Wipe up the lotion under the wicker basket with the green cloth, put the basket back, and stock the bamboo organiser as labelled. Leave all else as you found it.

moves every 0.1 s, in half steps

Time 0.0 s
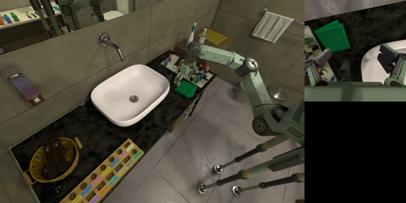C552 R569668434500600500422500438120e656625423

hold
B500501500
B501504502
B503509504
B505514505
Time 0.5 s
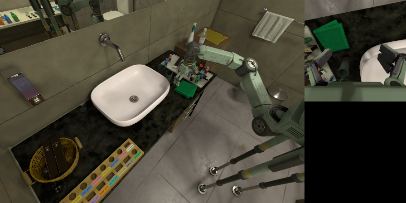C552 R566668433500600500422500437120e654625422

B506518506
B507522508
B509525510
B510529512
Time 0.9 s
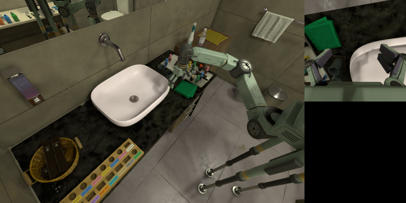C552 R554668426500600500424500435120e642625417

B511532513
B511536513
B512538514
B513539515
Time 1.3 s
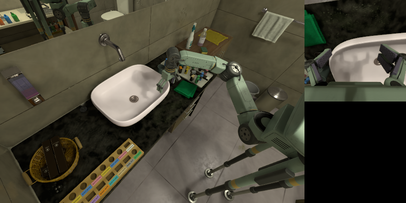C552 R537668416500600500426500433120e622625409

B514541516
B514544517
B514544517
B514544517
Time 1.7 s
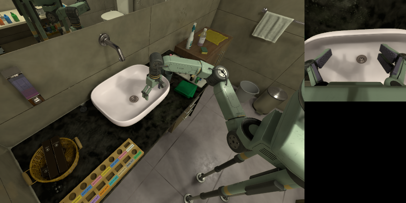C552 R510668399500600500430500429120e599625398

B515544517
B515544517
B514543517
B513541516
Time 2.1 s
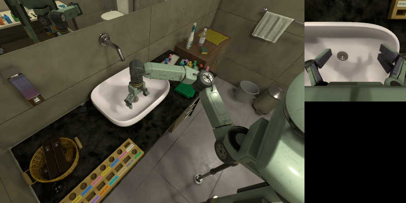C552 R486668382500600500434500425120e575625385

B513539515
B512538514
B511536513
B510532512
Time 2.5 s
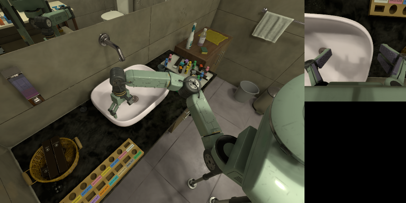C552 R466668366500600500437500423120e555625373

B510527511
B508524509
B507520508
B506517507
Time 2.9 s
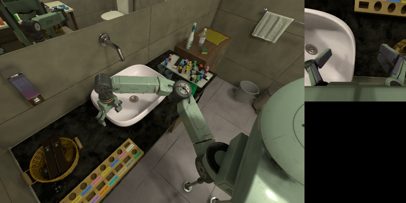C552 R455668356500600500439500421120e542625365

B504512505
B503508503
B501504501
hold
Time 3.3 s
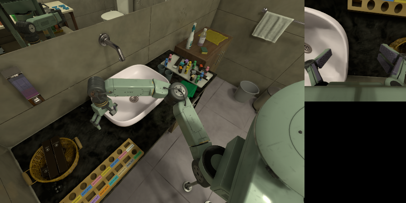C552 R449668351500600500440500420120e537625362

hold
hold
hold
R493492490500500500460
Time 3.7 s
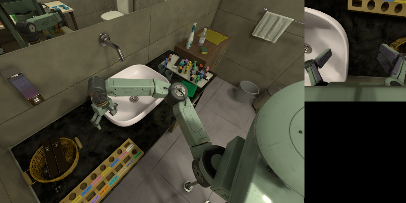C552 R450668351500600500440500420120e537625362

R485486480500502500460
R475490464499508502460
R467502453498516504460
R465510453497526507460
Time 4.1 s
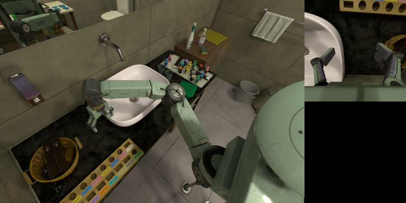C552 R445667344499600499435499424103e533624359

R468512456496532509460
R468512456496536509460
R465514453495536511460
R461518446495536511465
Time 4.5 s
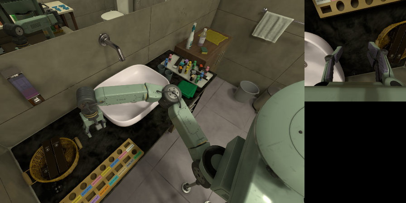C552 R437669334492600498418492443066e529625357

R458520443495536511500
R457520440496534509500
R456520442496536509500
R459520446495536511500
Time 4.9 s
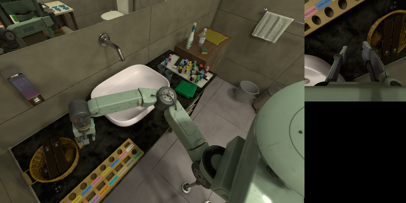C552 R428674322484599498407484467040e522625353

R464518450495536511500
R468518454495536511500
R468518459496534509500
R467520458497528507500
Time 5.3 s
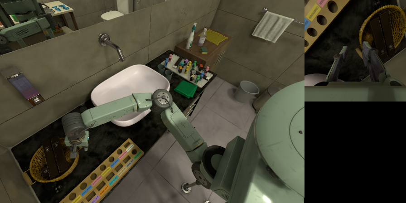C552 R421678312477597500403477493040e517625349

R467524453497520505500
R472524460498510504500
R481522474
R493514488
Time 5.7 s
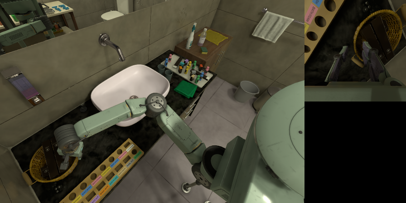C552 R415683304475597501403475503040e511627345

R497504496
hold
hold
hold
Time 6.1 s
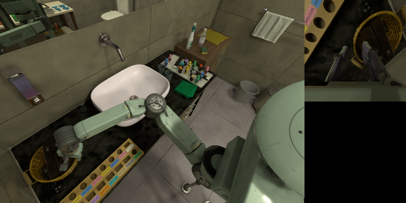C552 R415683303474597501403474502040e510628344

hold
hold
R497514505
R497530512
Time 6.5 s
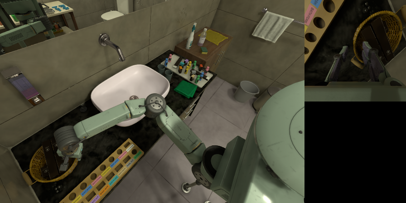C552 R414684303474597501403474502040e510628345

R493546514
R490554511
R487558505
R486558502
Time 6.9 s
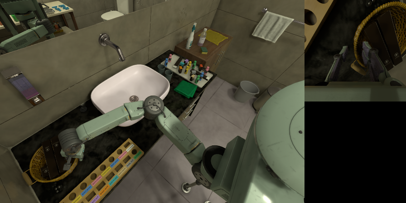C552 R412695306475597501403474502040e509634346

R487548500
R491534500
R496518500
hold
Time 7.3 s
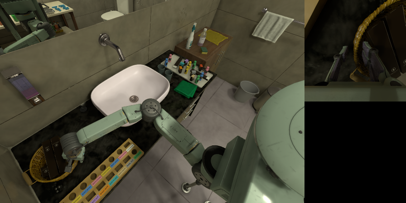C552 R410703306475597501403474502040e507638345

hold
hold
R500500500500500500460
hold
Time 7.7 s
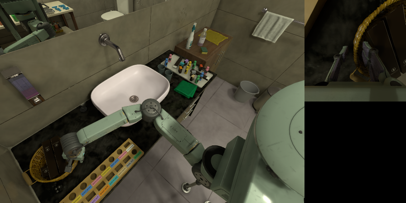C552 R410703306474597501403474502040e507638345

hold
hold
hold
hold
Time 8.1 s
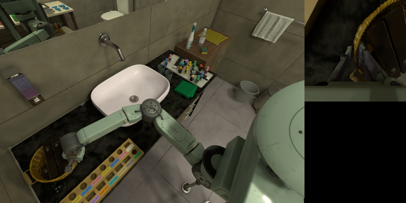C552 R410703306474597501403474502015e507638345

hold
hold
hold
hold
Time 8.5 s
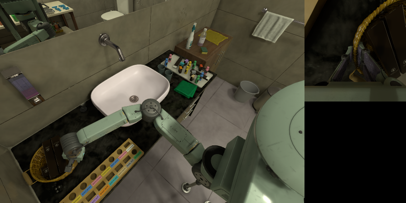C552 R410703306474597501403474502011e507638345

R501484503
R503466508
R506454525
R508452544
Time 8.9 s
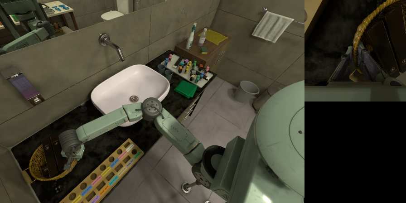C552 R411698308475597501403475502011e508635346

R510466569
R511484580
R511496589
R511498589
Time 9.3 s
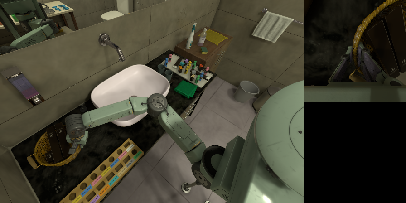C552 R413693324475597500403475502011e515634351

R512498592501502503500
R510498587
R511498589
R512498587
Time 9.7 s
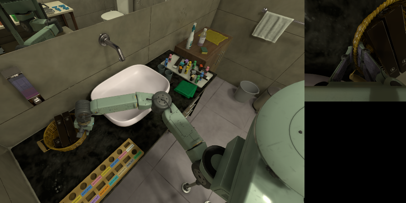C552 R416693344475597501403475503011e521636356

R509498570
R505500546
R503500521
R501498507
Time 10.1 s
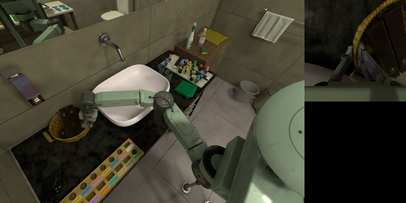C552 R417693355475597501403475503011e523638358

hold
hold
R500510500
R500522500
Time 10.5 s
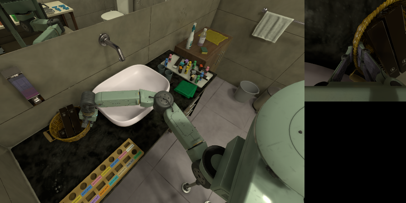C552 R417694355475597501403475503011e523638358

R500532500
R500534500
R500532500
R500526500
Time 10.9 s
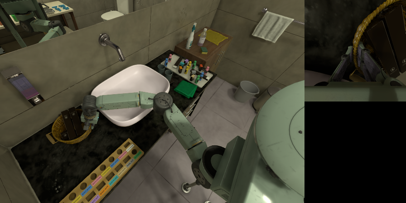C552 R417701355475597501403475503011e523641359

R501514498
hold
hold
hold
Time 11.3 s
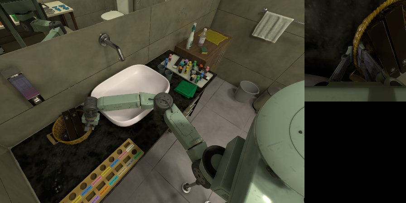C552 R417703355474596501404474503011e524642360

R500500500500500500525
hold
hold
hold
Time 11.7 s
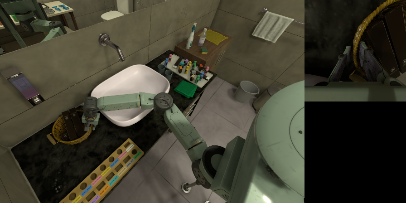C552 R417703355474596501404474503027e524642360

hold
hold
hold
hold
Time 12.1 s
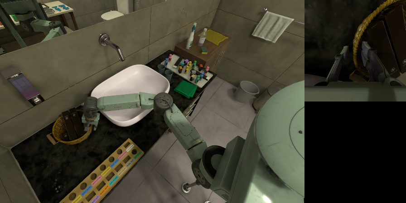C552 R417703355474596501404474503037e524642360

R504484500
R509464500
R513432500
R518408500
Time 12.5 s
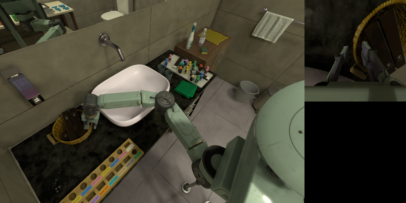C552 R419695355473596501404473503037e525638360

R520396496
R521400492
R526430486497510496500
R534466485495524496500
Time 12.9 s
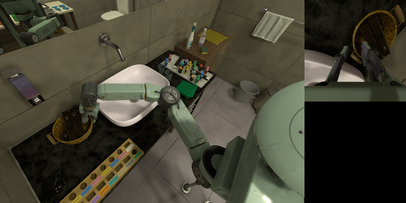C552 R424676353474597501404474506037e529628359

R535486487493534497500
R530492488491536496500
R528496487491536496500
R531500486491538496500e515504509
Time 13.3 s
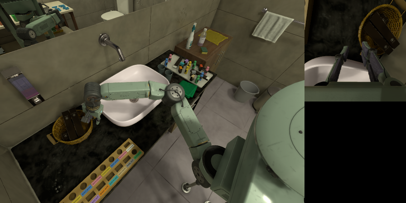C552 R431673350477597502408478532037e534624360

R535500486493538497500e519504511
R538500485493536497500
R540500481491536496500e523496508
R540502481492538494500e518514513
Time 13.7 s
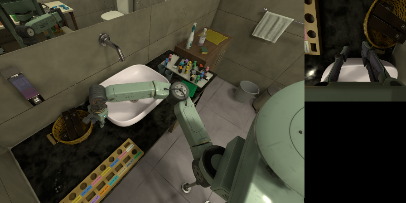C552 R438673347479598503418481554037e539624362

R542504482492538494500e521512512
R541504484493538497500
R542502482493538497500
R542502480491538496500
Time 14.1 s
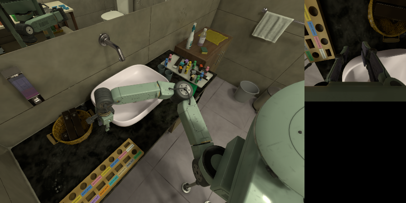C552 R448674343483599502440488579037e545624364

R540504481491536496500e521514512
R540504481492536494500e516524514
R541504484494536495500
R542502482495538496500
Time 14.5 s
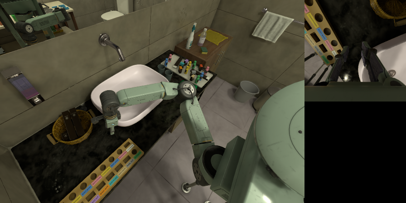C552 R457675339487599501463494593037e550626366

R542502482495538496500
R540504481497538496500
R542504482498538495500e519508507
R542502482496538494500e515518509
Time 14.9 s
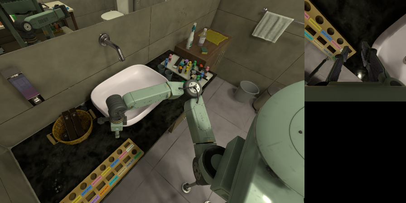C552 R466675335490599502491497600037e555625367

R541504484495538496500e520506505
R540504481497538496500
R542502480498538495500
R540504481496538494500
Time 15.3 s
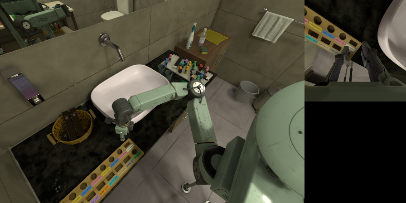C552 R475676331494600503519499598037e560623367

R536506484495538496500e519498502
R535508486497538496500e514518509
R533510487497538496500e512518508
R530514488495540496500
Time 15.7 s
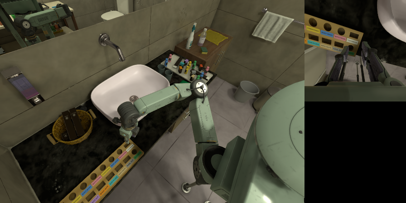C552 R482678328497600502546500589037e564625368

R526514488496538494500
R526518488498534495500
R531542486499524497500
R534564485
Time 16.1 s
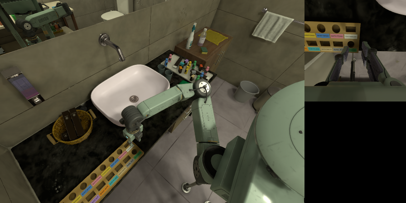C552 R488683325500600500566500575037e568624368

R525562489
R511544496
R501524498
hold
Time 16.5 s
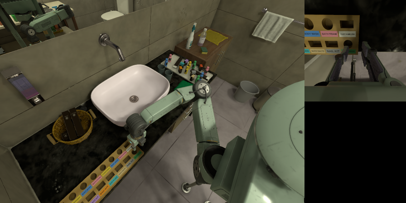C552 R492693323500600500567500574037e569628369

hold
hold
hold
hold
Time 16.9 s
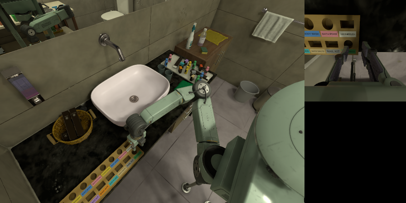C552 R492693323500600500567500575037e569628369

hold
R502510501
R502522501
R500534500
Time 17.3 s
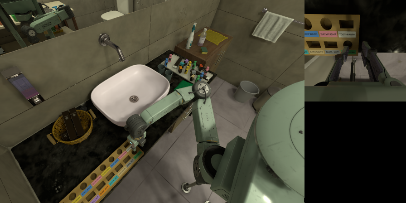C552 R492695323500600500567500575037e569629370

R500540500
R500540500
R500536500
R500530500
